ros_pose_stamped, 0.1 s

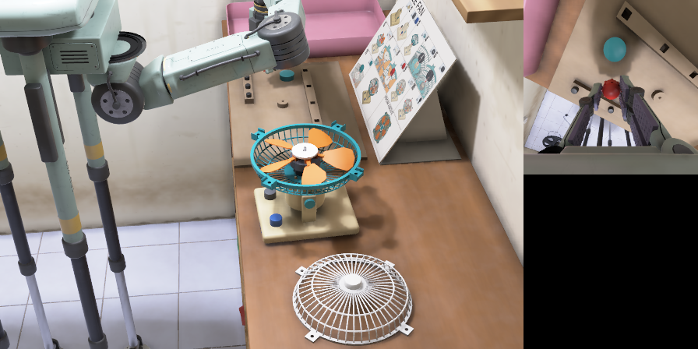R 531 397 75, 0 0 -100, 63 -78 0, 29. Base. Camera 578 -1473 1084, -3 81 -59, 100 2 -3
pose: {position: {x: 0.5310, y: 0.3970, z: 0.0749}, orientation: {x: -0.943, y: -0.333, z: -0.001, w: 0.002}}
gripper: {position: 0.0286}
base: {forward: 0.0000, left: 0.0000, turn_left: 0.000}

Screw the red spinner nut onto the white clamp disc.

pose: {position: {x: 0.5392, y: 0.3477, z: 0.1082}, orientation: {x: -0.896, y: -0.445, z: 0.000, w: 0.000}}
gripper: {position: 0.0014}
